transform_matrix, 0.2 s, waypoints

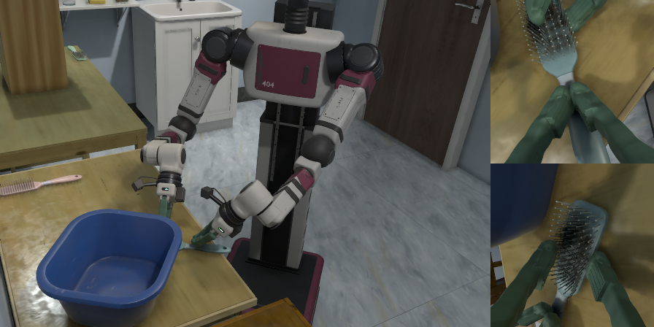R 511 -213 30, 71 15 -69, -68 -14 -72, 32. L 509 -115 26, 6 -64 -76, -100 -9 0, 0. Camera 1482 229 850, -84 -20 -50, -27 96 6
right matrix: 0.205 -0.677 0.706 0.511 -0.979 -0.141 0.149 -0.213 -0.002 -0.722 -0.692 0.030; gripper: 0.032
left matrix: 0.064 -0.996 0.058 0.509 -0.760 -0.087 -0.644 -0.115 0.647 -0.003 -0.763 0.026; gripper: 0.000

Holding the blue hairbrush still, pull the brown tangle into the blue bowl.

right matrix: 0.205 -0.677 0.707 0.512 -0.979 -0.139 0.151 -0.213 -0.004 -0.723 -0.691 0.033
left matrix: 0.067 -0.996 0.054 0.509 -0.762 -0.087 -0.642 -0.114 0.644 0.002 -0.765 0.022
